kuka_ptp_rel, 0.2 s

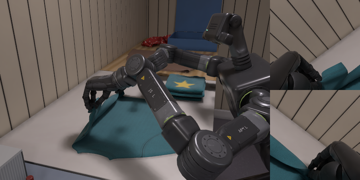R joints 119 31 -84 115 -139 98 -92, 621 -97 45, 36 -7 -93, 91 -19 37, 0, tips 16 42 125, 22 54 127, 3 49 126, -12 47 122, -28 49 110. L joints 113 51 -64 108 59 -72 44, 657 198 117, 36 -7 -93, -91 19 -37, 0, tips 14 -38 125, 22 -51 126, 4 -48 125, -12 -47 122, -28 -49 110. Torso joints 69. Base. Camera 437 944 479, 10 -92 -38, -99 -10 -1

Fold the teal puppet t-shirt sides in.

R: PTP_REL {A1 -0.06, A2 -0.25, A3 -0.96, A4 1.64, A5 -1.95, A6 1.18, A7 1.31}
L: PTP_REL {A1 -1.85, A2 3.23, A3 0.57, A4 5.39, A5 -2.02, A6 0.82, A7 2.62}
